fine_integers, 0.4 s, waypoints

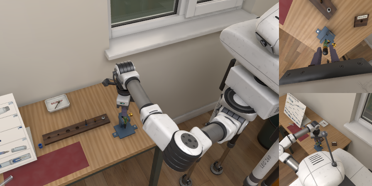R 581 -263 149, -1 0 -100, -57 -82 0, 26. Base. Camera 853 354 931, -34 -62 -71, -90 43 5
58062,-26319,14905,-29977,9359,187,2601,0,0,0

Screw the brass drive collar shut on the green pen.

58076,-26307,14977,-31053,-4235,118,2601,0,-2,0
